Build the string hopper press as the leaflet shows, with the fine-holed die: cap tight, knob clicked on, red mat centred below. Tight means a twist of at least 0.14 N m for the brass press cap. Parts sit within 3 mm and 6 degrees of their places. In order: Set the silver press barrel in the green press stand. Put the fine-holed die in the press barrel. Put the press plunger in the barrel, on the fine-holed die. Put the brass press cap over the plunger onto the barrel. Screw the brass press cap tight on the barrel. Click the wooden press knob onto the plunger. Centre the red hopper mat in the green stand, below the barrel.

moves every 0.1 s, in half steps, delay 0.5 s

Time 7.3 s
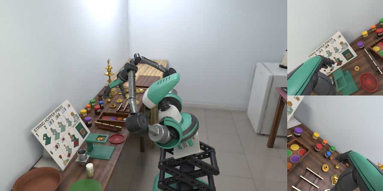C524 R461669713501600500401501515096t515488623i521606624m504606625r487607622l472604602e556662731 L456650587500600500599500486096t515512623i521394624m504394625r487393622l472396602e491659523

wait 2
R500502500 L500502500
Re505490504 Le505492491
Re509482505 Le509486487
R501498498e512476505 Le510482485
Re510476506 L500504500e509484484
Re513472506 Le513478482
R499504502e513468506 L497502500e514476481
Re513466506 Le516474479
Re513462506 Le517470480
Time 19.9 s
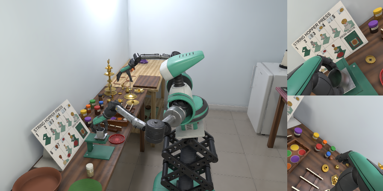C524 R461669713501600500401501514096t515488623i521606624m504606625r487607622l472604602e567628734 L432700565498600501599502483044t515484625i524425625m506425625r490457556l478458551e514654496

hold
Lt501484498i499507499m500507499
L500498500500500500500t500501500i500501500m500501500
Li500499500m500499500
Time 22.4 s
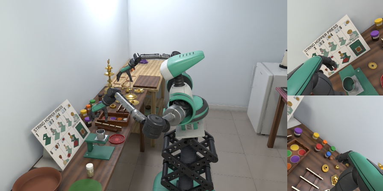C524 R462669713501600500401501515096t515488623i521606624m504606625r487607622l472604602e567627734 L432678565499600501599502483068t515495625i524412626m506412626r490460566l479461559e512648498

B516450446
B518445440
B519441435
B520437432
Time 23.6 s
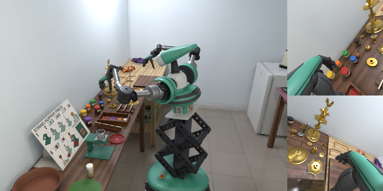C524 R522670820501600499419501558096t515488623i521606624m504606625r487607622l472604602e625627790 L428678702499600501580501440068t515495625i524412626m506412626r490460566l479461560e468648605

B512467463
B509476473
B506485483
B503493492
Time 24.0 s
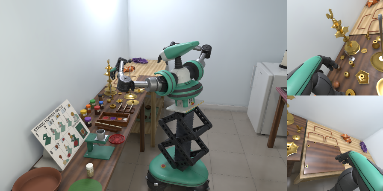C524 R558670851500600499431501572096t515488623i521606624m504606625r487607622l472604602e654627803 L444678752500600501568501426068t515495625i524412626m506412626r490460566l479461560e466648649

hold
hold
hold
hold
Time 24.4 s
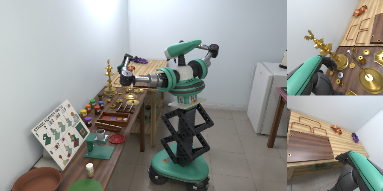C524 R577670864500600499437501578096t515488623i521606624m504606625r487607622l472604602e668627807 L455678775500600501561501421068t515495625i524412626m506412626r490460566l479461560e467648671

hold
L483508498500498500500t500497500i500504500m501505500
L461518496500496500500
L440528496500496500500i500504500m500505500
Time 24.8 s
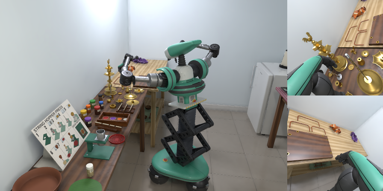C524 R577669863500600499437501578096t515488623i521606624m504606625r487607622l472604602e668627807 L455678775500600502561502421068t515495625i524412626m506412626r490460566l479461560e467648671

L425536495500494500500t500497500i500504500m500503500
L415542495500492500500
L412544495499492502500t500497500
L410542494499492502500t500501500
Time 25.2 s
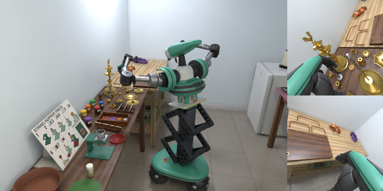C524 R577669864500600499437501578096t515488623i521606624m504606625r487607622l472604602e669627807 L450680775500600502562501422062t515493625i524415626m507416626r490460566l479461560e467649671

L410542494500492500500t500494500i499504500m500504499l500500499
L412546498500492500500t500499500i499500500m500500499l501500500e495506524
L415552503500494503500t500495500i500502500m500502500l500500499e493502536
L420556516500494503500t500501500i500498500m500498501l500500501
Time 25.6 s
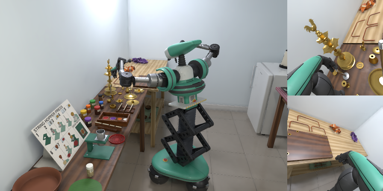C524 R577669864500600499437501578096t515488623i521606624m504606625r487607622l472604602e668627807 L431690774500600500566500425057t515490625i524418626m506418626r490460566l479461560e467652672

L430562526
L442570537502498501500m500499500
L449570546503498503500
L457568550
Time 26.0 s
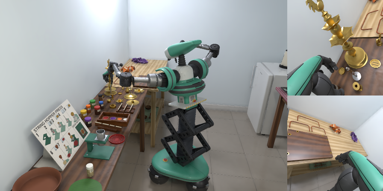C524 R577669864500600499437501578096t515488623i521606624m504606625r487607622l472604602e669627807 L412701773500600500570500428052t515487625i524420626m506420625r490460566l479461559e465653678

L463564545502500504500
L477552533502500504500
L489536519
L495516509
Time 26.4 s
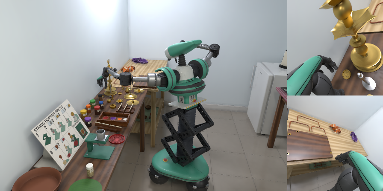C524 R577669864500600499437501578096t515488623i521606624m504606625r487607622l472604602e669627807 L401714780500600500571500430055t515488625i523418626m506419626r490460566l479461560e465658693

L499506502
hold
hold
L501514498
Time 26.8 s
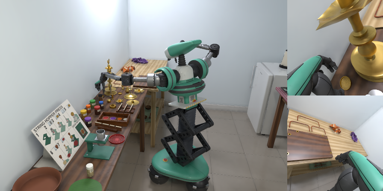C524 R577669864500600499437501578096t515488623i521606624m504606625r487607622l472604602e668627807 L395726787499600501571501430055t515488625i523418626m506419625r490460566l479461560e467664706

L503530497
L501542496
L500544497
L500536497
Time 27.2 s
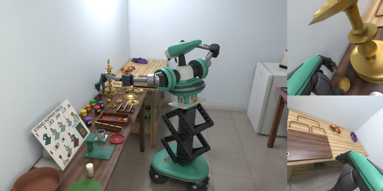C524 R577669864500600499437501578096t515488623i521606624m504606625r487607622l472604602e668627807 L395726788498600501571502430055t515488625i523418626m506419625r490460566l479461560e467665707

L501524498
L500512500
hold
hold
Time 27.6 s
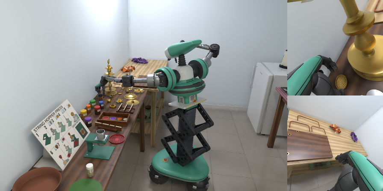C524 R577669864500600499437501578096t515488623i521606624m504606625r487607622l472604602e668627807 L395734787498600501571502430055t515488625i523418626m506419625r490460566l479461560e468669708

Lt501499500
Lt501497500i500503500m500503500
Lt501495500i500505500m500505500
Lm500505500
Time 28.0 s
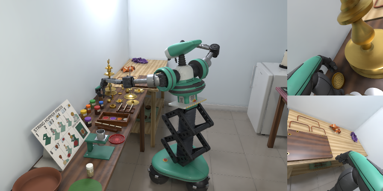C524 R577669864500600499437501578096t515488623i521606624m504606625r487607622l472604602e668627807 L395737787498600501571502430055t514489625i523418626m506419625r490460566l479461560e468670709

Li500505500m500505500
Lt500495500i500505500m500505500
Li500506500m500505500
Lt500495500i500506500m500505500
Lt501495500i500506500m500505500
Lt501494500i500506500m500505500
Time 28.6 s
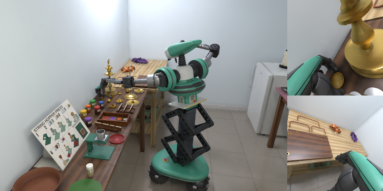C524 R577669864500600499437501578096t515488623i521606624m504606625r487607622l472604602e668627807 L395737787499600501571502430048t515487625i523423626m506424625r490460566l479461560e468670709

Lt501498500i500506500m500506500
Lt501494499i500502499m500502499l500500499
Lt501487498i499504498m500504498r500500498l500500498
Lt501480497i499506498m500506497r500500497l501500497
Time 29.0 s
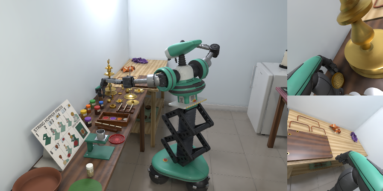C524 R577669864500600499437501578096t515488623i521606624m504606625r487607622l472604602e668627807 L395737787499600501571502430040t514485625i523431626m506430626r490460566l479461560e468670709

hold
L500500500t501481496i499508498m499508497r500500497l501499497
L500482500t501481497i499509498r500500497
L498460499t502482497l501500498e492474485
L498440499r500500497l500500498e491466486
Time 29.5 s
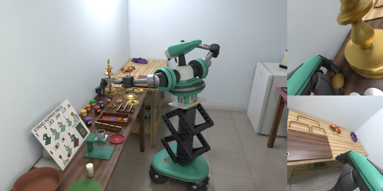C524 R577669864500600499437501578096t515488623i521606624m504606625r487607622l472604602e668627807 L395737787498600501571502430037t515484625i524433625m506432625r490460564l478461558e468670709

L501434498
L503430497r500499497l500500498
L504430493500498500500
L504430480500496500500t501482497r500499498l500499498
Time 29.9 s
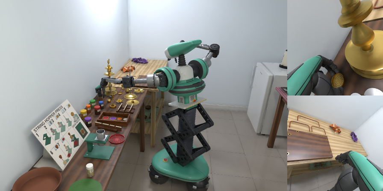C524 R577669864500600499437501578096t515488623i521606624m504606625r487607622l472604602e668627807 L395734787498600501571502430036t515483624i524433626m506432625r490460561l479460555e467668707

L506432466500496500500
L509442441501492498500
L513454421501488498500r500499499l500499499e497474412
L516470405498486499500
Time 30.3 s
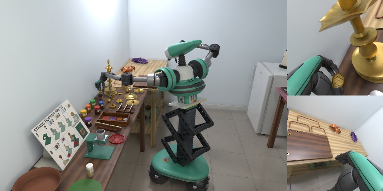C524 R577669864500600499437501578096t515488623i521606624m504606625r487607622l472604602e668627807 L395717786498600501572502430036t515483624i524433626m506432625r490459558l479460553e466661703

L520484398498486499500
L518492394498486499500
L518492394501484498500
L518492394501484498500
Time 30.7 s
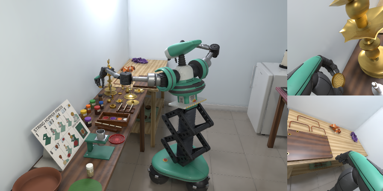C524 R577669864500600499437501578096t515488623i521606624m504606625r487607622l472604602e668627807 L397705772498600502577503436036t515483624i524433626m506432625r490458556l478459551e465656688

L518492394498484499500
L518492394498484499500
L518492394498486499500
L517492393498486499500
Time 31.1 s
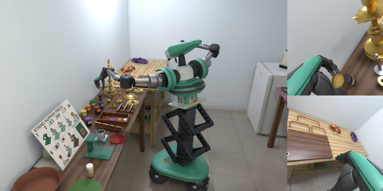C524 R577669864500600499437501578096t515488623i521606624m504606625r487607622l472604602e668627807 L401703752497600502583503444036t515483624i524433626m506432625r490458556l478458551e468656666

L517492393500484497500e551516433
L518492394500484497500e554520438
L518492394498484499500e557524444
L518490394500484500500
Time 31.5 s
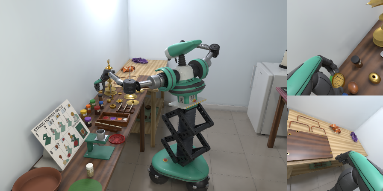C524 R577669864500600499437501578096t515488623i521606624m504606625r487607622l472604602e668627807 L405702729497600501589503454036t515483624i524433626m506432625r490458556l478458551e477658648

L518492394500484500500
L518490394498486499500
L518490394498486499500
L517492395500484500500e560520470
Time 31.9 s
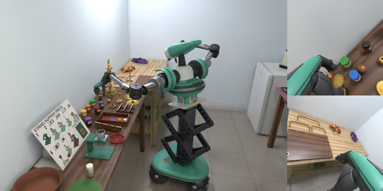C524 R577669864500600499437501578096t515488623i521606624m504606625r487607622l472604602e669627807 L408700706497600501594503465036t515483624i524433626m506432625r490458556l478458551e489662634

L517492395500484500500
L518492394500484497500
L518490394498484499500
L517490395500484500500t500482497m501508498r499499500e549514487
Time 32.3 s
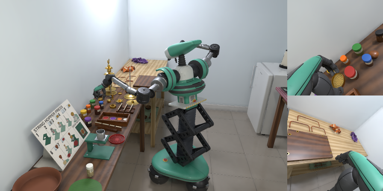C524 R577669864500600499437501578096t515488623i521606624m504606625r487607622l472604602e668627807 L412698682497600501597503476036t515483624i524433626m506432625r490458556l478458551e503665625

L517490395500484500500
L517492395500486500500
L518490394498486499500
L518490394498484499500e531504495
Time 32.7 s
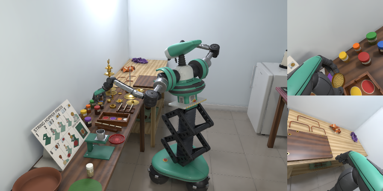C524 R577669864500600499437501578096t515488623i521606624m504606625r487607622l472604602e668627807 L417695656497600500599503490036t515483624i524433626m506432625r490458556l478458551e515668620

L518490397500484500500e524506497
L520492395500484500500e521502497
L518492394500484500500t503483497i498510497m499509496e513498498
L518492394500484500500
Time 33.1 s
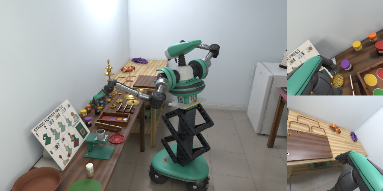C524 R577669864500600499437501578096t515488623i521606624m504606625r487607622l472604602e668628807 L420694636498600500600502500036t513483624i524433626m507431626r490457556l478458551e524670618

L517490395499484502500
L517490395497484500500
L518490397498484499500
L518492397500484500500
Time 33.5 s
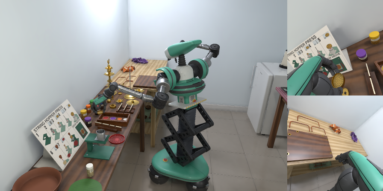C524 R577669864500600499437501578096t515488623i521606624m504606625r487607622l472604602e668627807 L424692610498600501599502513036t514483624i524433625m506432625r490457556l478458551e529670617

L517492395499484502500
L516492400497484500500
L514498411497486500500
L510512440499490502500
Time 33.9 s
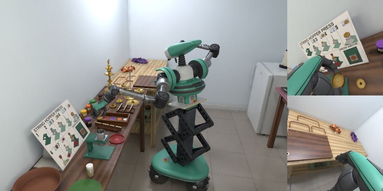C524 R577669864500600499437501578096t515488623i521606624m504606625r487607622l472604602e668627807 L428690587498600500597502525036t515483624i524433625m506432625r490457556l478458551e529668617

L504524471
L499520492
L500506500498500499500
hold
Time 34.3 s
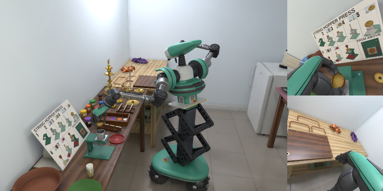C524 R577669864500600499437501578096t515488623i521606624m504606625r487607622l472604602e668627807 L432689567497600500594502535036t515483624i524433625m506432625r490457556l478458551e524664617

L500498500
hold
L500500500
L503506500500500503500
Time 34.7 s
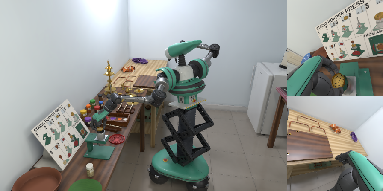C524 R577669864500600499437501578096t515488623i521606624m504606625r487607622l472604602e668627807 L432692565497600500593502536036t515483624i524433625m506432625r490457556l478458551e523665617

L504512498
L503512497502500501500
L501510498502500501500
L500506500
hold
